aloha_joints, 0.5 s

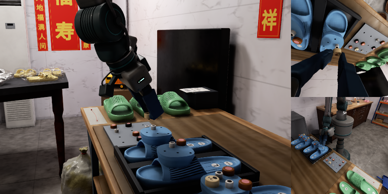R joints -43 37 128 -18 -21 29, 422 401 139, 35 48 -81, -59 78 21, 20. Torso joints 264. Camera 489 -287 322, -11 97 -22, 99 11 0
[-0.748, 0.643, 2.227, -0.313, -0.370, 0.498, 0.22, 0.264]

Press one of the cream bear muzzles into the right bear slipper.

[-0.732, 0.698, 2.247, -0.285, -0.442, 0.451, 0.18, 0.264]
